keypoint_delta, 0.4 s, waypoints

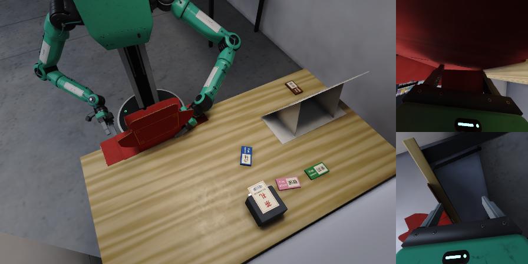R -507 1040 694, 45 41 -80, -1 89 45, 95. L -157 981 677, -76 54 -37, 45 2 -89, 84. Base. Camera 1777, -3 83 55, 100 3 0

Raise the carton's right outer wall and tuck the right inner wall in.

R525521455499500499499500499 L499507501501501503505506496 B500500500
